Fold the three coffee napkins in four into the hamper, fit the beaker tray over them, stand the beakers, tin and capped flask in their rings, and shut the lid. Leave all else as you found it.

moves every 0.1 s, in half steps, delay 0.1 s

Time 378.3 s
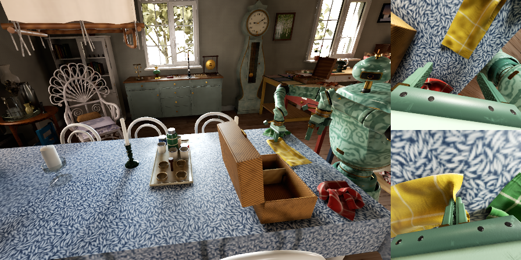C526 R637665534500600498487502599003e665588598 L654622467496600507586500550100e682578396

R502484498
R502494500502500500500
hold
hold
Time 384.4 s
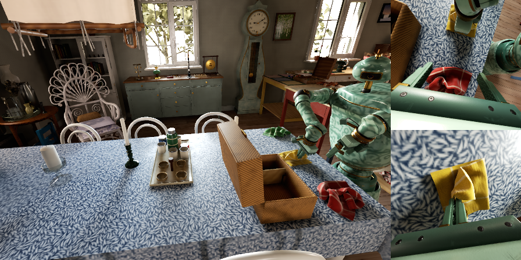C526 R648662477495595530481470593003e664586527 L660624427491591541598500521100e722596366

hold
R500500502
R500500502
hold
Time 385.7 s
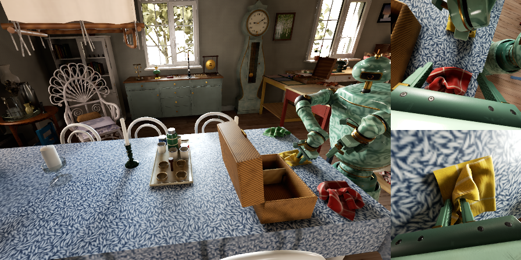C526 R649667476494594534481466592020e664592525 L660624427491591542598500521100e722596365

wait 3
R502498500
R504496492
R505494486e506510490
R505494482e508514490
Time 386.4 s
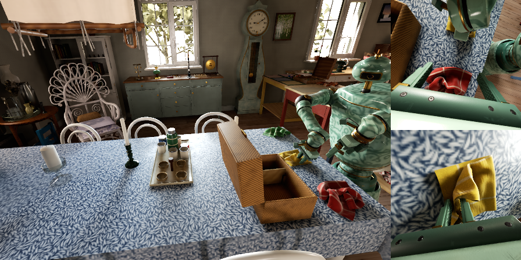C526 R649666474494594534481466592020e665592524 L660624427491591542598500521100e722596365

R503494484e507514488
R505492482
R505490482
R505484482494500498500
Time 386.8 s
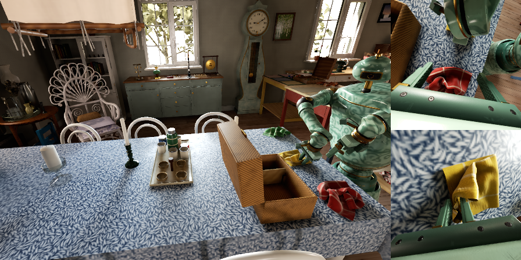C526 R650665470494594534481466592020e667594520 L660624427491591542598500521100e722596366

R505476484490498498500
R503472486490500498500
R505472486490500498500
R504482490492500498500
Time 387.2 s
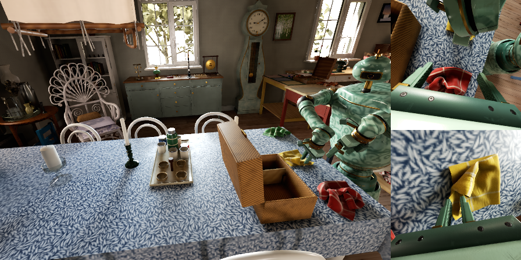C526 R651659467495596527480473594020e666591522 L660624427491591542598500521100e722596366

hold
hold
hold
R503474516492498498500
R505446532482494495500
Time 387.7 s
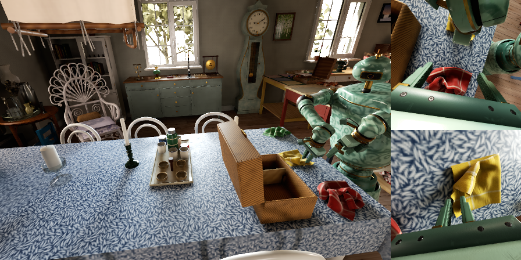C526 R651659466495597525480474595020e666591522 L660624427491591542598500521100e722596365

R506432542478492495500
R506436542480490495540
R504448548486482495540
R501460560494474494540
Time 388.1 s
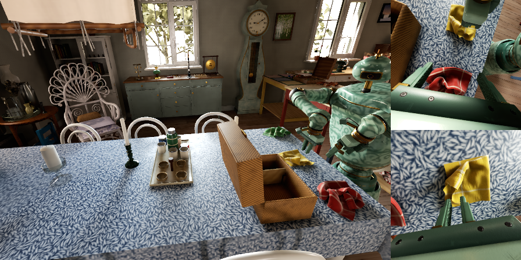C526 R652645475497600509473490596034e658582543 L660624427491590542598500521100e722596365

R501466566498470496540
R501468568498470496500
R501468566498468496500
R499468566500468496500e497502570
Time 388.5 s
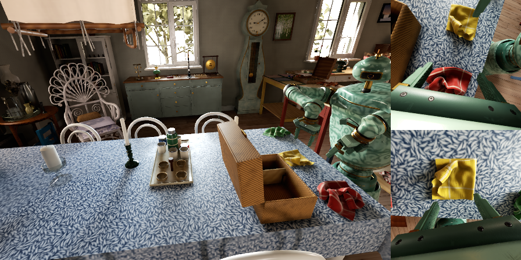C526 R652639487497600505455494589090e657580556 L660624427491590542598500521100e722596366

R501468568500468498500
R501470568498470498500
R501468568498470496500
R501468566498468496500
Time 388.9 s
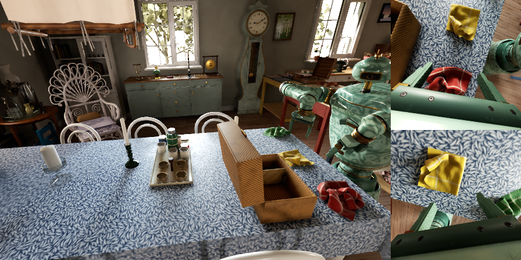C526 R652632501498600503436497576090e657580571 L660624427491590542598500521100e722596365

R501468566500468496500
R501472562500470498500
R500482540500482498500
hold
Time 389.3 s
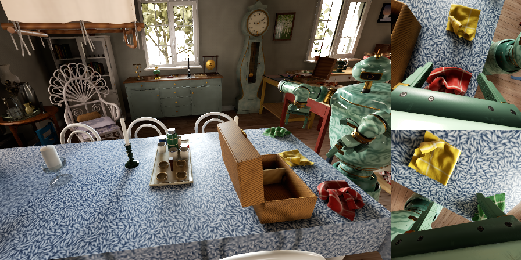C526 R652626514499600500420499560090e660580585 L660624427491590542598500521100e722596365

hold
R502498500
hold
hold
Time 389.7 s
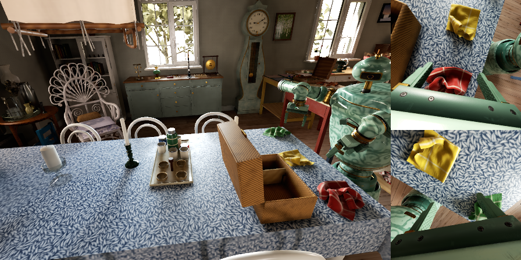C526 R652625516500600500418500558090e661579587 L660624427491591542598500521100e722596365

R497500518500504500500 L495498518496488498500
R494500538500508500500 L488500539492476496500
R492500548500510500500e516508545 L486500551492472494500
R492498548500512500500e516512541 L488498549492470494500
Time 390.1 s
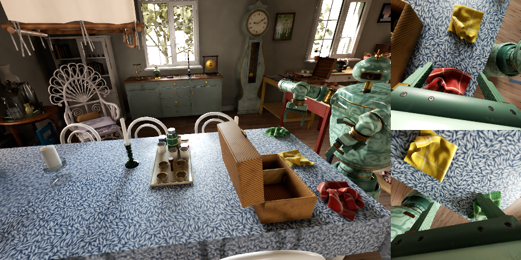C526 R652625520500600501420500560090e662579591 L659624431489592538596499530100e718596367

R492498544500512500500e518506539 L488498545492470494500
R492498544500512500500 L488500545492472496500
R492498546500510502500 L488500547492472496500
R494498546500510502500 L488498547492470494500
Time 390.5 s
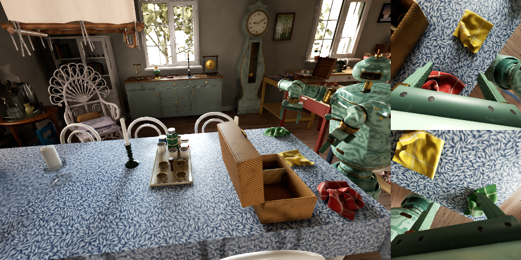C526 R650625530500600500426500567090e666581599 L656624441485595529587498550100e708593371

R494498546500512500500 L488498547492470494500
R492500546500512500500 L488500547492472494500
R492500546500512500500 L490500546492472494500
R492500544500510500500 L490500546492470494460
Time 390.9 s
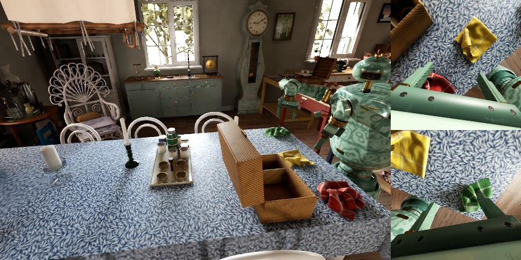C526 R648625541499600500432500573090e673582609 L653624452484597518572499569100e693587381

R492498540502508500500 L488508549494470494460
R490498535 L488518551496468494460
R487498531500504500500 L490522550496466494473
R487498531 L492522550496466494500
